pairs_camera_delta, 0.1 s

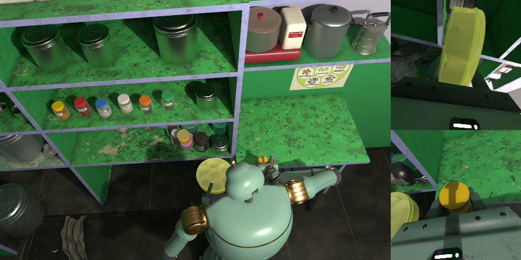R 413 189 1856, -12 -36 93, 99 -16 6, 55. L 99 358 1868, 32 -76 56, -4 -60 -80, 64. Base. Camera 1800, -6 -57 -82

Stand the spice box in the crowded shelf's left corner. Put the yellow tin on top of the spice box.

R: position x=-1 y=+0 z=-1 rotation rx=+0.1 ry=+0.0 rz=+0.0 grip=-6 | L: position x=-1 y=+0 z=-2 rotation rx=+0.7 ry=+0.1 rz=-0.2 grip=-5 | base forward=+21 left=+51 turn_left=+0.3
